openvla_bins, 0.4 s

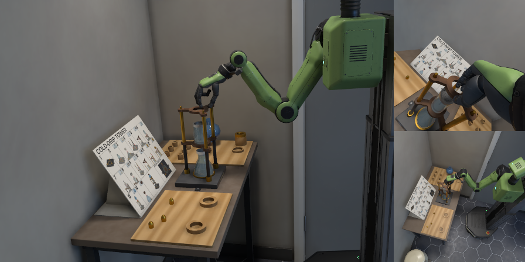R 38 -107 1730, -11 94 32, -99 -9 -6, 22, tips 13 31 125, 20 68 127, 3 68 128, -10 40 66. Base. Camera 780, -8 -94 -32

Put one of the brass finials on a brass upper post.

117 107 140 127 154 104 78 128 126 128 130 126 127 130 127 127 128 128 128 128 128 128
